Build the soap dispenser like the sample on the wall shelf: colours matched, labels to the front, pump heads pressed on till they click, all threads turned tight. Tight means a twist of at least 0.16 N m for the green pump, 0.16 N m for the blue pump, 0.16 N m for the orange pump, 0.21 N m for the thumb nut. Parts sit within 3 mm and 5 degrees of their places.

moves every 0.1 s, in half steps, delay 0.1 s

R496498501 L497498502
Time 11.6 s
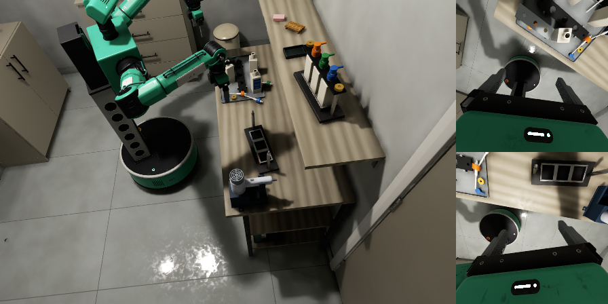C556 R472733487501600500543500410110e393688437 L439732610500600500543500410110e384690685

B500498499
B502492495
R499498498 B503484489
L501500494 B505475483
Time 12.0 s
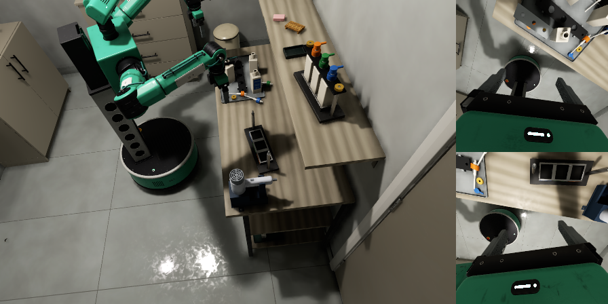C556 R472732484501600499542499409110e393688436 L440732608500600500542500409110e386690683

B506468479
B507461474
B508455470
B509449466
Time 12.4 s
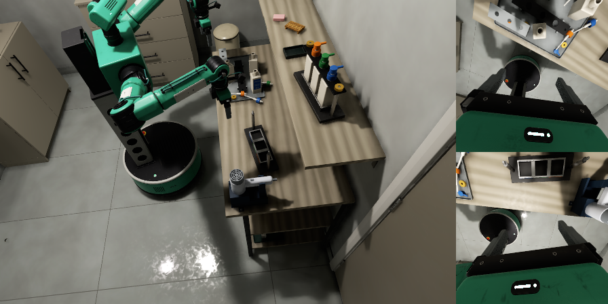C556 R475733460500600500536500407110e392688420 L452732586500600500536500407110e401690667

B510444463
B510439459
B510436457
B510436457
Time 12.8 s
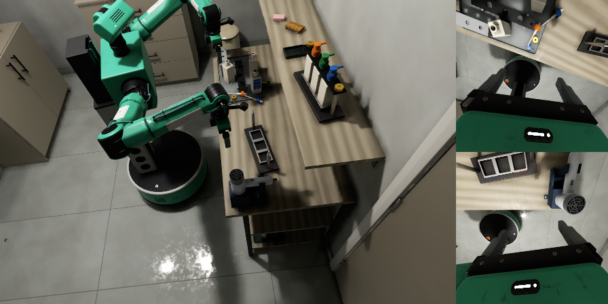C556 R475733421500600500525500403110e389688392 L467732549500600500524500403110e426690637

B511433455
B511434456
B511433455
B511435456
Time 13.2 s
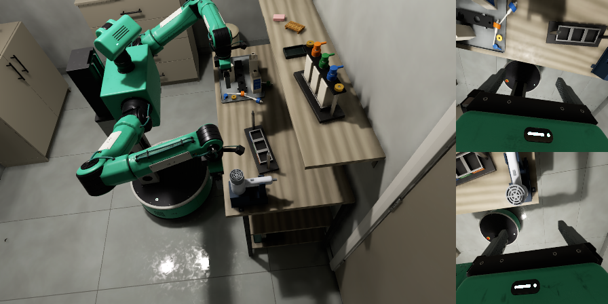C556 R469733377500600500511500401110e380688360 L479732504500600500511500401110e449690598

B511439459
B510442462
B509447465
B508453468
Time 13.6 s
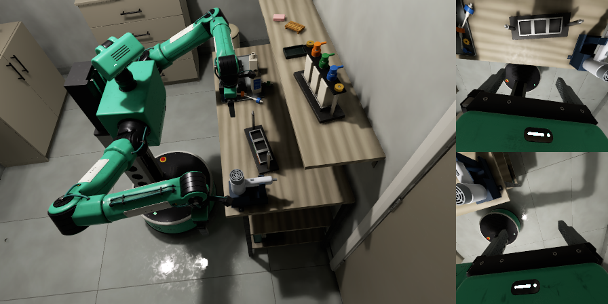C556 R459733337500600500499500400110e368688331 L485732462500600500499500400110e467690558

B507459472
B506466477
B505473482
B504481487
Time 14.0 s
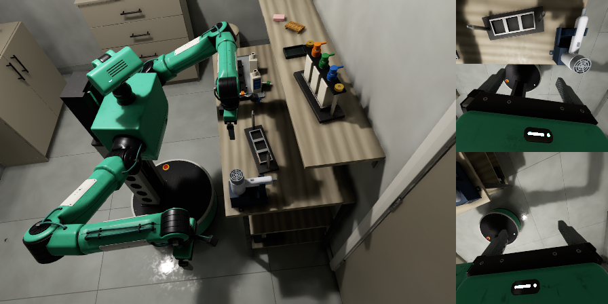C556 R450733312500600500491500400110e358688312 L485732435500600500490500400110e476690530

B502489493
hold
hold
hold
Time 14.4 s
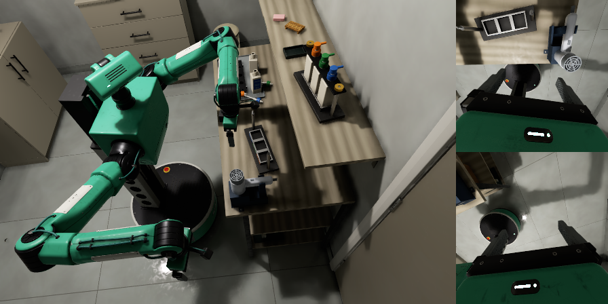C556 R447733307500600500489500401110e354688307 L485732429500600500489500401110e479690521

hold
hold
hold
hold
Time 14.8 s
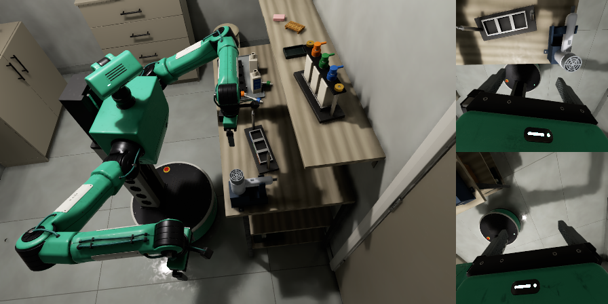C556 R447733306500600500489500401110e354688307 L485732429500600500489500401110e478690521

hold
L503504525500492500497
L508512553500480500491
L514518583500470500500
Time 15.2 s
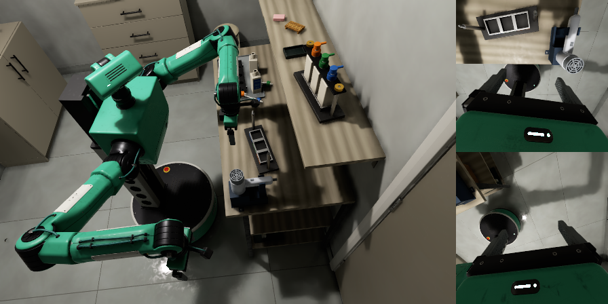C556 R447733307500600500489500401110e354688307 L485733431500600500491500400107e479690523

L519522604500462500493
L520524613500458500500e483512602
L518526614500456500494e477514604
L519526611500456500500e474518599
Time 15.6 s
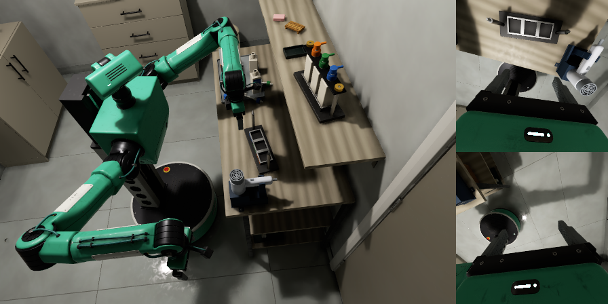C556 R447733307500600500489500401110e354688307 L490739454501600500522500403088e477693543

L521526610500458500494e469522595
L520526613501458502500e465524593
L521524614501458502493e460524589
L521526614500458500500
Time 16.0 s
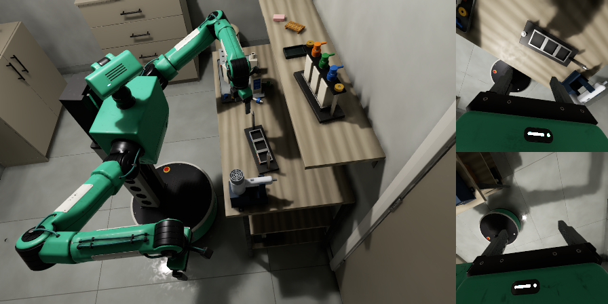C556 R447733307500600500489500401110e354688307 L495745479500600500553500415075e470697565

L519526611502458499494
L519526611502458499500
L521526610500458500494e448528568
L521526610500458500500e446524562
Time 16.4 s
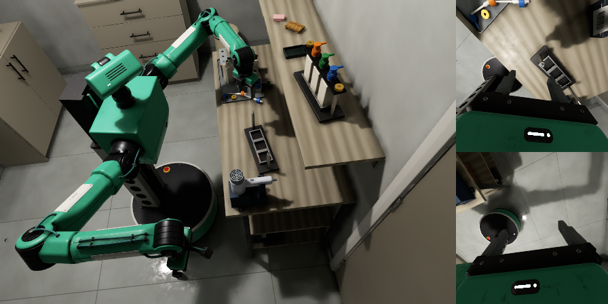C556 R447733307500600500489500401110e354688306 L500751503500600500577500436063e459704584

L522524612500458500494
L520524613500458500500
L520526613502458499493
L521526610502458499500
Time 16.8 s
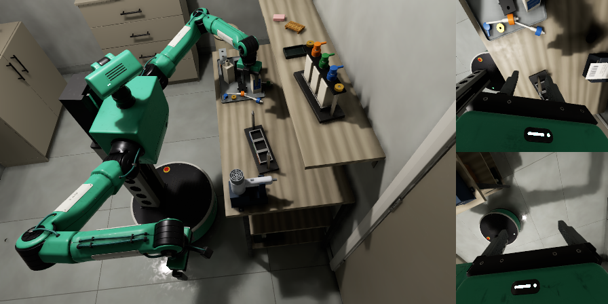C556 R447733307500600500489500401110e354688306 L505757528500600499594500465050e447711597

L521526610502458499494e454524535
L522526612500458500500e457520530
L521526610500458500496e463518524
L518524599502462499500
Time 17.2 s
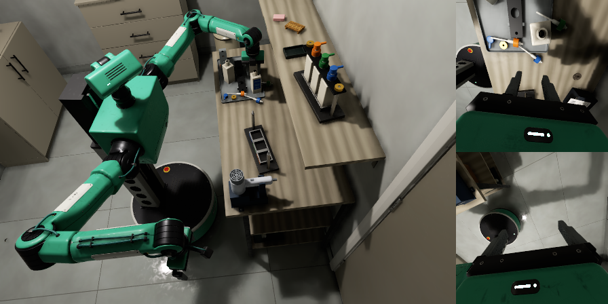C556 R447733307500600500489500401110e354688306 L510763552500600500600500496040e436717605

L516518582502468499500
L510510556502478499500
L504506534500486500500
L501502516500494500500
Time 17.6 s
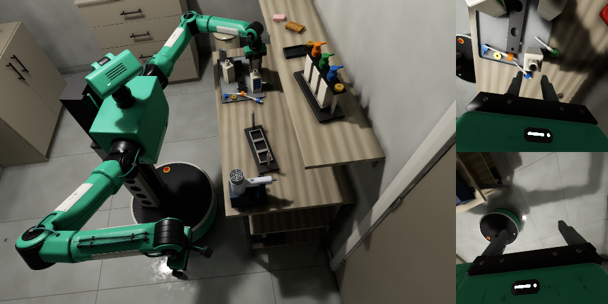C556 R447733307500600499489500401110e354688306 L513767568500600500598500518040e430720609

L501500504502498499497
L499498498502500499497
hold
hold
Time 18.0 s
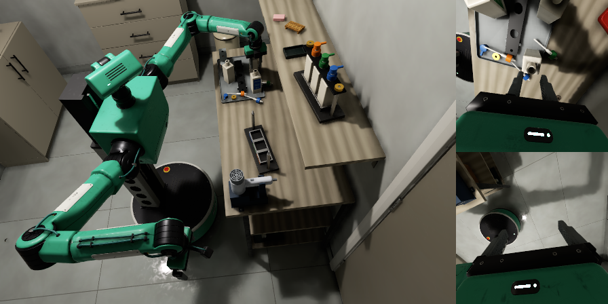C556 R447733307500600499489500401110e354688306 L514767569500600500598500520037e430720609

hold
hold
hold
L497498500
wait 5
L496516505501498502500
L493534507501494502500
L495540506
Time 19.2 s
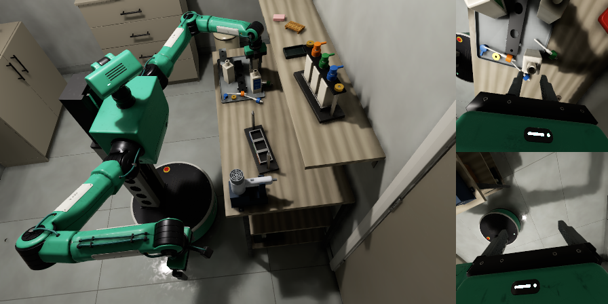C556 R447733307500600499489500401110e354688306 L513769570500600501598500520037e430721609

L497538502
L498534501
L498528501
L498518501
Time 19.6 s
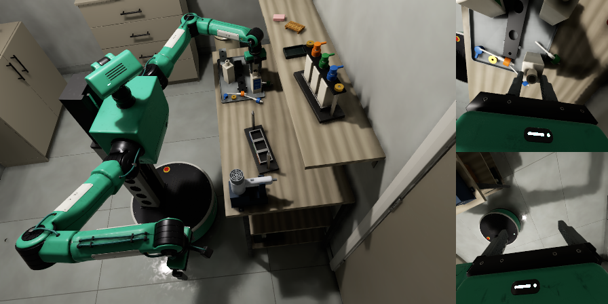C556 R447733307500600499489500401110e354688306 L513777570499600501598500522037e429723610

L497510500
L497502500
hold
L498498501500500500494
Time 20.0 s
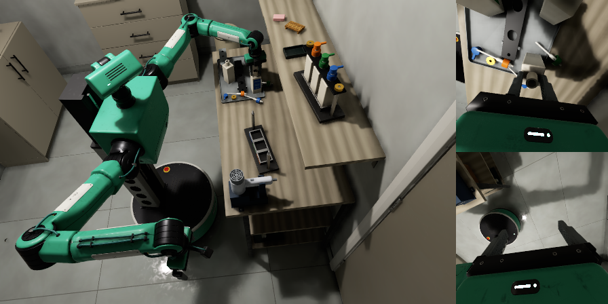C556 R447733307500600499489500401110e354688306 L513780570499600501598500522037e429724610

hold
hold
L497498500500500500494
hold
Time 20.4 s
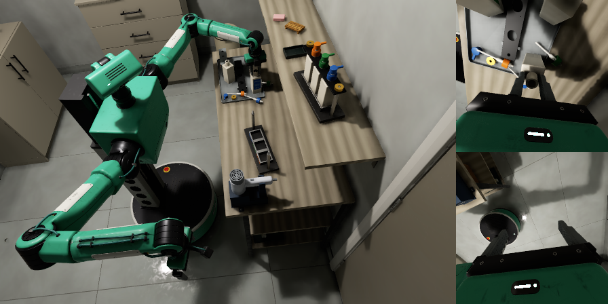C556 R447733307500600499489500401110e354688306 L513780570499600501598500522025e429724610

L500498500500500500494
hold
L497498500
hold
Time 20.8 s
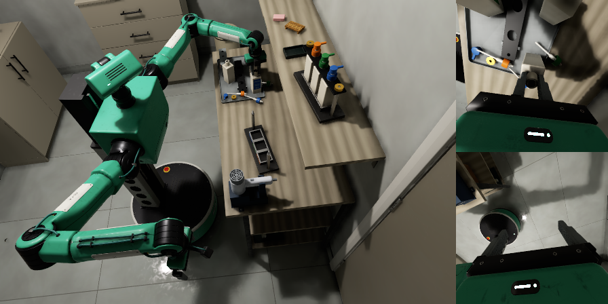C556 R447733307500600499489500401110e354688306 L513780570499600501598500522024e429724610

L497498500500500500494
hold
hold
L498484501
L498470497e505488497
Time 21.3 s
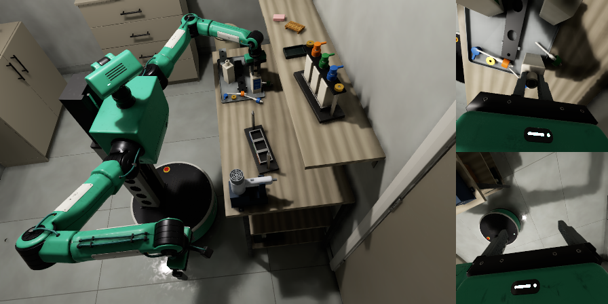C556 R447733307500600499489500401110e354688306 L513780570499600501597500522024e429724610

L493456480500508500500e507484495
L484446460499516498500e508484494
L475450432499526498500e511482492
L470460411500534500500
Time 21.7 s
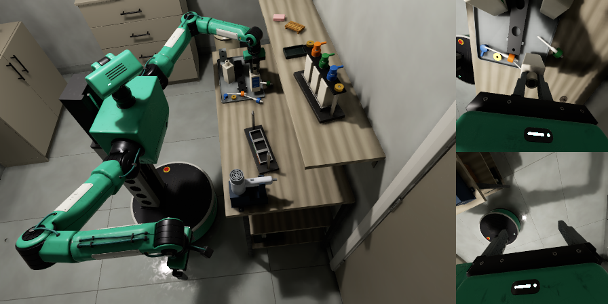C556 R447733307500600499489499401110e354688307 L511771564500600501599500514024e430721609

L467464401500538500500
L466466399498538501500
L466470402498538501500
L466476402500538500500e541472471
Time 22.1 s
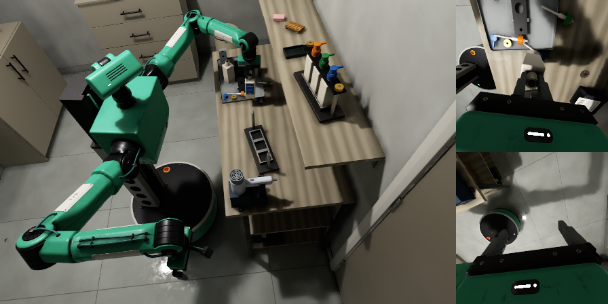C556 R447733307500600499489499401110e355688307 L504764542500600501599501485024e435717606

L466482399499538498500
R497500500 L469486400497540500500
L469494400498540501500
L469500400500538500500e558478447
